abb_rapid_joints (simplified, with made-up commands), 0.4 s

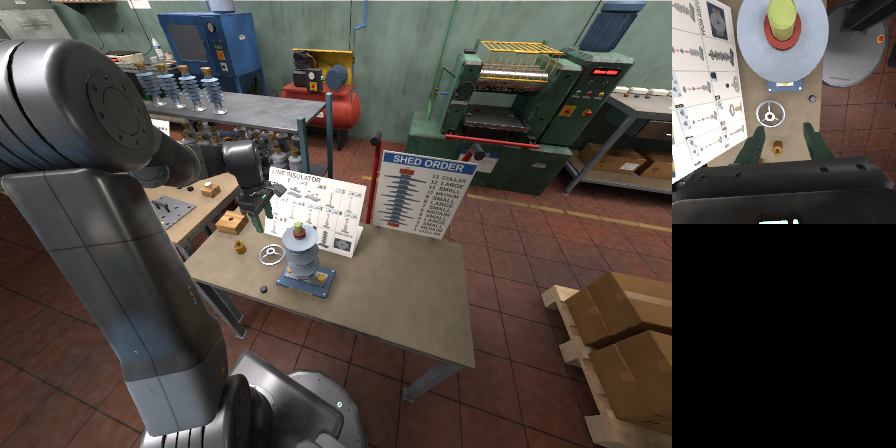R joints 52 31 85 0 64 -64, 304 -418 266, 0 0 -100, -21 98 0, 54. Torso joints 459. Base. Head -62 45. Camera -132 -74 763, 33 -63 -71, -89 -46 0
MoveAbsJ [51.9,30.9,85.4,-0.2,63.8,-64.1], v10, fine, tool0;
g_MoveTo 54.3;
Set_torso [459.4];
Set_base [0.0,0.0,0.0];
Set_head [-62.4,44.9];

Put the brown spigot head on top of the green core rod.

MoveAbsJ [43.5,41.3,78.4,-0.1,60.4,-55.8], v300, fine, tool0;
